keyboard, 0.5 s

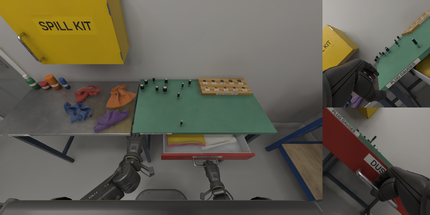R 257 776 171, 0 85 53, 0 -53 85, 2, tips 13 35 104, 18 50 104, 4 51 104, -11 52 102, -23 50 92. L -99 576 229, 0 91 42, -1 42 -91, 39, tips 13 -14 105, 18 -66 105, 3 -65 105, -11 -65 102, -23 -67 92. Base. Head 0 52. Camera 1497, 0 79 62, 100 0 0

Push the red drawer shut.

R> w42 i1 x2 little -1 -1 0 L> x1
